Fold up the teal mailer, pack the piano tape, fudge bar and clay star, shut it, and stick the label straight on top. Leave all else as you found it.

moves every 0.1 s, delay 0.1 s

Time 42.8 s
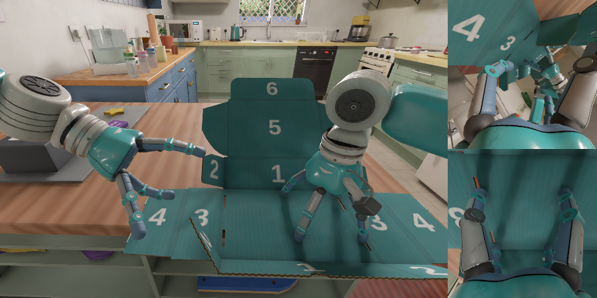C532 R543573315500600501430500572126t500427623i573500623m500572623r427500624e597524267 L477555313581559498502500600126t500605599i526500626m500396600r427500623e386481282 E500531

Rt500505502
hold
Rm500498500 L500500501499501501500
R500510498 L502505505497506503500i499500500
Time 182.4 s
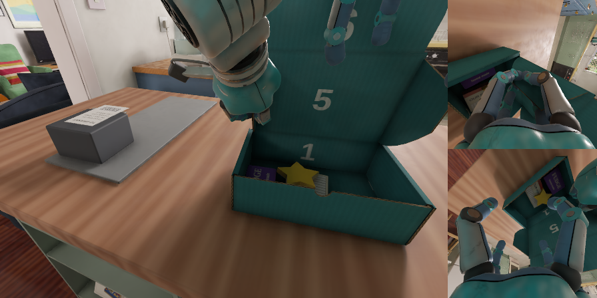C532 R537505297509599514507485599100t500443623i557500623m500557624r444500623e598456262 L510530331526568568450449570001t500507622i507500622m500492623r493500622e447443314 E520531

R496540536503465495500 L489495509496528502500
R493540533502470496500 L490495510496527501500
R486539525502482498500 L492496508498522500500
R482538517501492499500 L494497505499516500500
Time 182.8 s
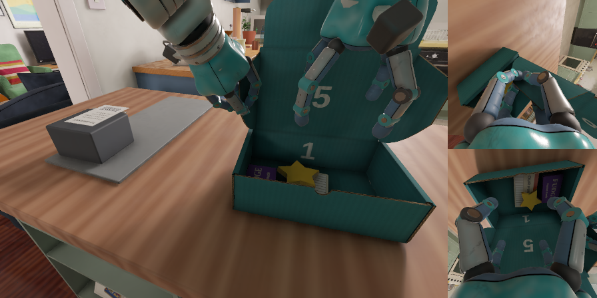C532 R535523314507597521456484588100t500443623i557500623m500557624r444500623e593467265 L505529336546574549485452587001t500507622i507500622m500492623r493500622e429438313 E520531

R481536513 L497498501499509500500i465499465m500534470r535499464
R482533511 L499498499
R488520506501500500500
hold
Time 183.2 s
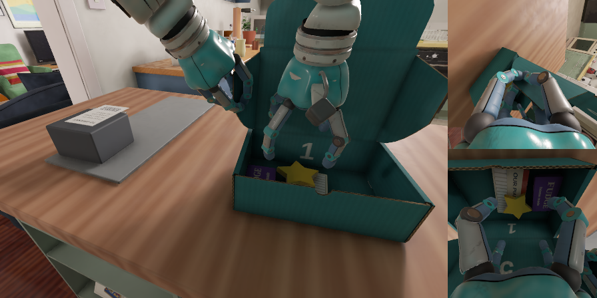C532 R527539321506597522450484585100t500443623i557500623m500557624r444500623e583477269 L504528337552575540500453588001t500507622i507500622m500492623r493500622e426436312 E520531

hold
R500498498
hold
hold
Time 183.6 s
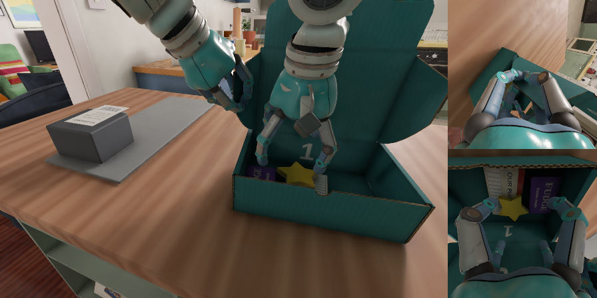C532 R526541321506597523450483585100t500443623i557500623m500557624r444500623e582478269 L504528337552575540499453588001t500507622i507500622m500492623r493500622e426436312 E520531

hold
R500498498
Li465499465r535499463
R500498499
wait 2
R499509498
R498520498500499500500
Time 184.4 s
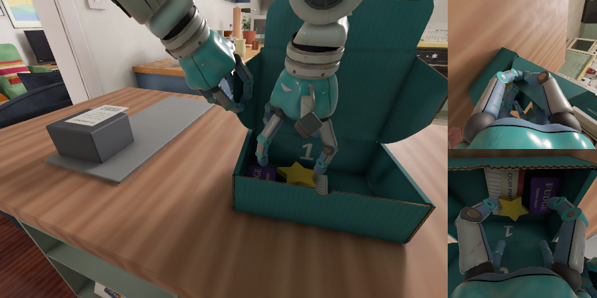C532 R526541321506597523450483585100t500443623i557500623m500557624r444500623e582478269 L504528337552575540499453588001t500507622i507500622m500492623r493500622e426436312 E520531

R497525498
R497524499
R498516499 Lt500477482i465499464m499534471r535499462
R499509499
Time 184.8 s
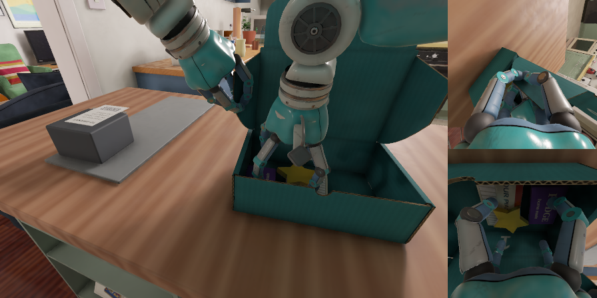C532 R525552321506597523449483584100t500443623i557500623m500557624r444500623e580485268 L504528337552575540499453588001t500507622i507500622m500492623r493500622e426436312 E520531

R500505499
R500504499
hold
hold
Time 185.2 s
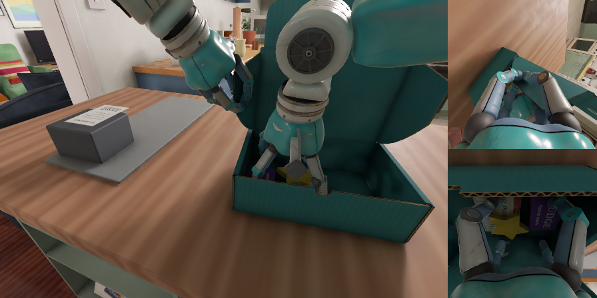C532 R525554321506597523449483584100t500443623i557500623m500557624r444500623e580486268 L504528337552575540499453588001t500507622i507500622m500492623r493500622e426436313 E520531

R500501499
hold
Ri500500501
R500501499501500500500
R501501499 Lt500477483i465499464m499533472r536499462
R504502501501500500500
R508502503
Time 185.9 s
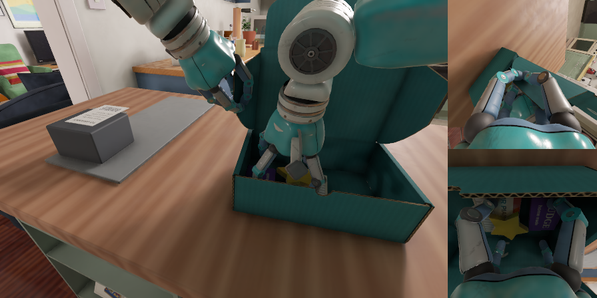C532 R525554321505597523449482584100t500443623i557500623m500557624r444500623e580486268 L504528337552575540499453588001t500507622i507500622m500492623r493500622e426436313 E520531

R511502504 Li465499463m499533472r536499461
R511502504i497500501
R511502504i496500501
R511502504i495500501
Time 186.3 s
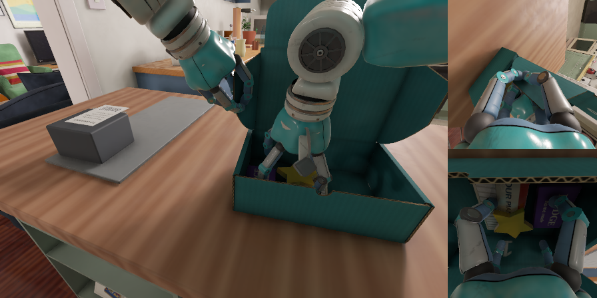C532 R528554323504597523449482584100t500443623i560500623m500557624r444500623e583486267 L504528337552575540499453588001t500507622i507500622m500492623r493500622e426436313 E520531

R508502503
Ri494500501
Ri493500501
Rt500500499
